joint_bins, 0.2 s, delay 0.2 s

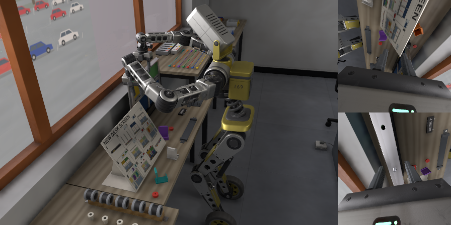R joints 107 14 -97 55 -74 97 -49, 558 -97 321, 0 0 -100, -100 -1 0, 52. L joints 99 64 -74 97 -70 104 -48, 422 295 353, 0 -26 -97, 100 5 -1, 34. Torso joints 375. Base. Camera -236 1588 1055, 31 -81 -50, -94 -33 -4

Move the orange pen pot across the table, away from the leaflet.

137 149 131 153 132 138 133 120 135 117 123 109 123 135 195 79 128 128 128 128
